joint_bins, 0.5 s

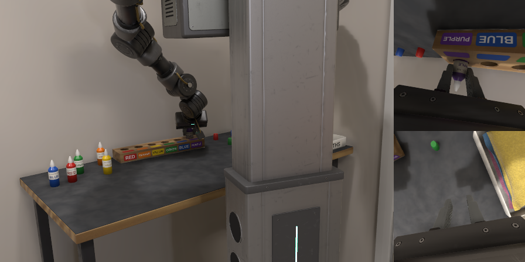R joints 78 32 -115 111 -59 -32 160, 454 -221 128, 21 1 -98, 7 -100 0, 30. L joints 65 -5 -129 60 -15 -47 -43, 637 -15 60, 76 -12 -64, 16 99 -1, 27. Torso joints 871. Base. Camera -845 392 425, 93 -27 -23, -29 -96 -4

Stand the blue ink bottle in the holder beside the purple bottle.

128 128 128 128 128 128 128 70 129 129 129 133 127 125 129 94 128 128 128 128
